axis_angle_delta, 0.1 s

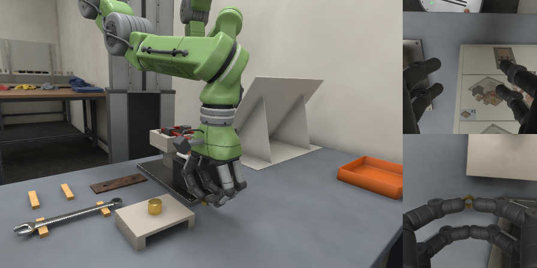R 588 -41 35, 1 0 -100, -95 -31 -1, 7, tips 19 -12 130, 18 11 131, -18 6 129, -18 -6 129. L 259 179 169, 0 0 -100, -20 98 0, 71, tips 18 44 147, 18 -43 146, -18 -44 147, -18 44 146. Base. Camera 948 -262 271, -86 45 -25, 46 89 5

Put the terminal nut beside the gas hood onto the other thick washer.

right position: -1.5 0.1 4.5; rotation: 0.00 0.00 1.00 13.0; gripper: 0.0; thumb: 0.0 0.5 -0.3; index: 0.0 -0.9 -0.4; middle: 0.0 -0.6 -0.3; ring: 0.0 0.6 -0.3
left position: 0.0 0.0 0.0; gripper: 7.2; thumb: 0.0 0.0 0.0; index: 0.0 0.0 0.0; middle: 0.0 0.0 0.0; ring: 0.0 0.0 0.0
base: 0.0 0.0 0.0
